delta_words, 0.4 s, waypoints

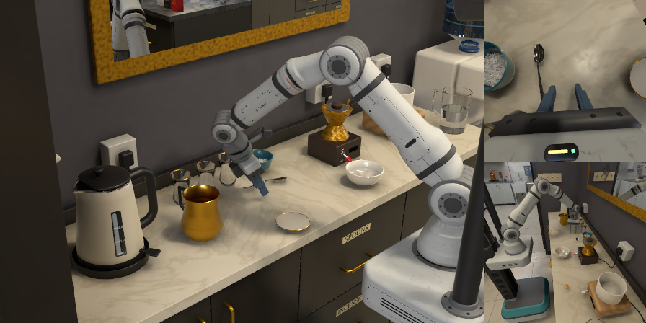R 54 886 1620, 42 89 18, 39 0 -92, 37. Camera 912, 0 45 90, 100 0 0

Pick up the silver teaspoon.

R right 18 up 17 away 45 tipnear 1 tipleft 3 close 13
